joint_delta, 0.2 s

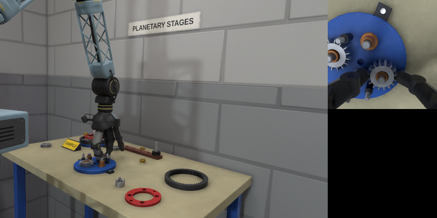R joints 5 38 -1 122 2 20 -10, 601 -47 43, 0 1 -100, 100 5 0, 42, tips 0 -34 176, 30 95 176, 0 31 177, -30 108 170. Torso joints 583. Base. Camera -239 -569 348, 94 31 -11, 32 -95 5

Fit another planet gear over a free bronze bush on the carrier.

R500504500499500497500485t500520494i500500500m500471490r500501500 B500500500
